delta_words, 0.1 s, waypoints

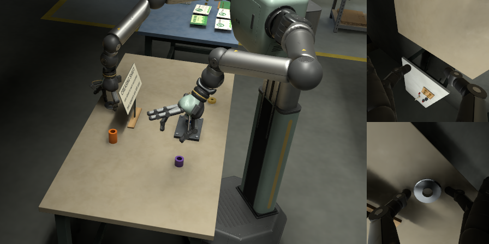R -255 1197 1777, -1 100 1, -60 -1 80, 65, tips 0 -42 145, 23 101 131, 0 41 146, -23 101 131. L 33 955 1260, -51 80 -32, 84 54 1, 64, tips 0 41 144, 23 -102 129, 0 -41 147, -23 -102 129. Base. Camera 2065, 4 58 81, 100 -7 0

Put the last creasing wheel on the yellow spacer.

R right 1 down 5 tipaway 0 open 1t500501500i500502499m500500500r500502499 L right 0 tipaway 1 close 1t500500500i500500500m500500500r500500500 B500500500
